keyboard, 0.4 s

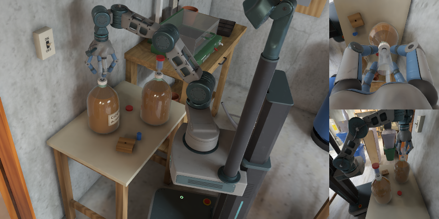R -213 806 1243, -1 100 2, -35 -3 93, 50, tips 0 -34 157, 34 0 157, 0 35 157, -33 0 157. Base. Camera 1149, 6 63 77, 100 -9 0

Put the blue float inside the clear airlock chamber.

> r27 w1 x2 thumb 0 1 0 index -1 0 0 middle 0 -1 0
